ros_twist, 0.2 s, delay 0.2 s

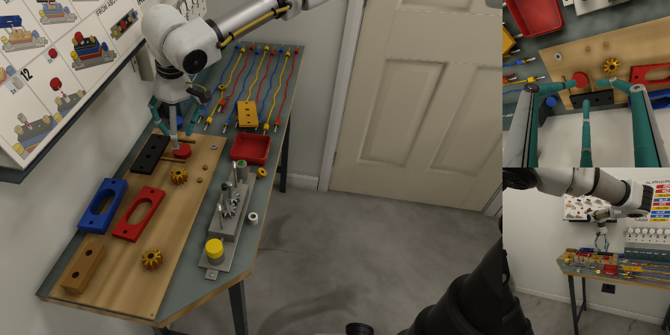R 651 -308 86, 16 -9 -98, 68 73 4, 46, tips 0 -29 199, 25 14 199, -25 15 199. Base. Camera 314 303 663, 17 -67 -72, -98 -21 -3

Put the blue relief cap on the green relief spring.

twist: {linear: {x: 0.086, y: -0.205, z: -0.054}, angular: {x: 0.00, y: -0.08, z: 0.01}}
gripper: {position: 0.046}
thumb: {thumb_x: 0.000, thumb_y: 0.000, thumb_z: 0.000}
index: {index_x: 0.000, index_y: 0.000, index_z: 0.000}
middle: {middle_x: 0.000, middle_y: 0.000, middle_z: 0.000}
cmd_vel: {linear: {x: 0.000, y: 0.000}, angular: {z: 0.00}}
